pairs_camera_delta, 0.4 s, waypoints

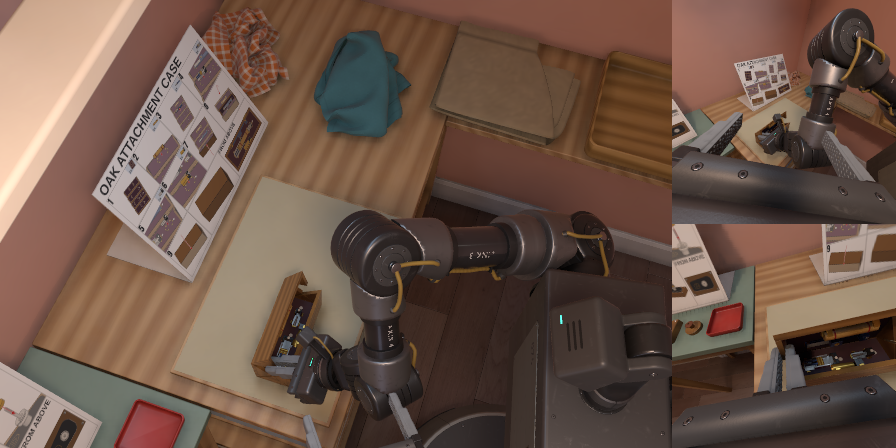R -108 254 1410, -76 7 65, 31 -83 46, 7. L 22 256 1060, -30 -60 74, 96 -20 22, 110. Camera 1461, 2 -48 -88

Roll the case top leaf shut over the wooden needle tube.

R: position x=+6 y=+5 z=+4 rotation rx=+0.0 ry=+0.2 rz=+0.0 grip=+1 | L: position x=-1 y=+0 z=+0 rotation rx=+0.0 ry=+0.0 rz=+0.0
